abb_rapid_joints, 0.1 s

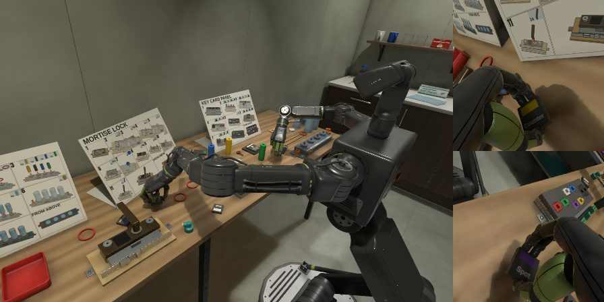R joints 81 47 -90 75 123 -82 -93, 477 -230 47, 0 0 -100, -43 90 0, 39, tips 15 20 124, 23 74 125, 6 74 125, -9 41 57, -21 41 52. L joints 97 55 -117 78 59 -67 93, 576 470 42, 0 0 -100, -54 -84 0, 39, tips 16 -21 124, 23 -75 125, 7 -75 125, -10 -41 57, -22 -41 51. Torso joints 365. Base. Camera -111 830 703, 59 -64 -50, -71 -70 7
T_ROB_R: MoveAbsJ [81.2,47.3,-90.5,75.4,123.2,-81.5,-93.1], vmax, fine, tool0;
T_ROB_R: g_MoveTo 38.7;
T_ROB_R: Set_thumb [15.4,20.5,124.2];
T_ROB_R: Set_index [23.3,74.5,124.9];
T_ROB_R: Set_middle [6.2,73.9,125.0];
T_ROB_R: Set_ring [-9.4,40.8,57.5];
T_ROB_R: Set_little [-21.4,40.6,52.1];
T_ROB_L: MoveAbsJ [96.6,54.7,-116.8,77.7,58.8,-66.7,93.1], vmax, fine, tool0;
T_ROB_L: g_MoveTo 38.7;
T_ROB_L: Set_thumb [15.5,-21.3,124.0];
T_ROB_L: Set_index [23.3,-75.1,125.2];
T_ROB_L: Set_middle [6.6,-74.9,124.6];
T_ROB_L: Set_ring [-10.1,-41.2,56.8];
T_ROB_L: Set_little [-21.6,-40.6,51.3];
Set_torso [365.0];
Set_base [0.0,0.0,0.0];

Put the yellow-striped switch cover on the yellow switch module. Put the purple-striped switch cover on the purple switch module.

T_ROB_R: MoveAbsJ [85.6,51.9,-91.7,83.5,124.7,-77.0,-82.0], vmax, fine, tool0;
T_ROB_R: g_MoveTo 24.2;
T_ROB_R: Set_thumb [16.3,41.2,119.2];
T_ROB_R: Set_index [22.5,64.9,123.2];
T_ROB_R: Set_middle [6.1,62.3,121.9];
T_ROB_R: Set_ring [-10.4,41.7,56.7];
T_ROB_R: Set_little [-21.2,41.0,51.6];
T_ROB_L: MoveAbsJ [100.8,58.3,-117.9,88.8,57.1,-70.1,94.9], vmax, fine, tool0;
T_ROB_L: g_MoveTo 23.9;
T_ROB_L: Set_thumb [16.7,-40.7,119.4];
T_ROB_L: Set_index [22.3,-64.6,123.3];
T_ROB_L: Set_middle [6.1,-65.3,122.3];
T_ROB_L: Set_ring [-10.6,-41.7,56.4];
T_ROB_L: Set_little [-21.2,-40.5,51.2];
Set_torso [363.4];
Set_base [0.0,0.1,0.0];
